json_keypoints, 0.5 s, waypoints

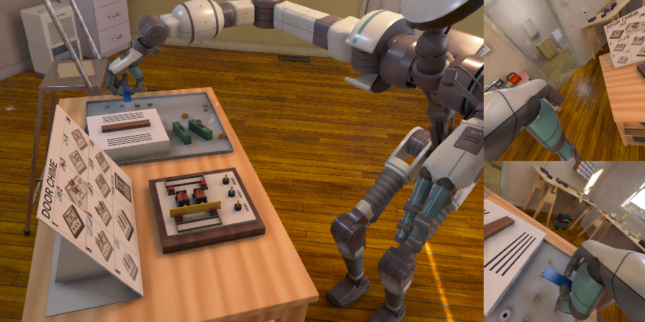R 635 -822 68, 0 0 -100, 92 -39 0, 10, tips 24 36 134, 26 76 136, 9 56 78. L 617 291 294, 0 0 -100, -100 -9 0, 119, tips 22 14 152, 30 -130 154, 6 -130 154. Base. Camera 1180 470 732, -54 -62 -57, -78 63 5
{"right": {"points": [634.6, -822.3, 187.5, 621.0, -816.0, 67.5, 648.6, -827.7, 67.5], "thumb": [24.1, 35.6, 134.0], "index": [26.3, 76.1, 135.8], "middle": [8.6, 55.8, 78.3]}, "left": {"points": [616.9, 291.3, 414.3, 548.0, 284.8, 294.1, 686.5, 297.2, 294.5], "thumb": [21.5, 13.6, 151.9], "index": [29.9, -129.6, 153.6], "middle": [5.8, -130.2, 154.5]}, "base": [0.0, 0.0, 0.000]}

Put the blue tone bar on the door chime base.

{"right": {"points": [634.2, -817.4, 195.7, 625.0, -813.4, 75.7, 643.7, -820.4, 75.7], "thumb": [25.3, 46.6, 129.4], "index": [28.5, 66.4, 131.4], "middle": [8.7, 55.8, 78.1]}, "left": {"points": [616.8, 291.4, 414.3, 548.0, 284.9, 294.1, 686.4, 297.3, 294.5]}}
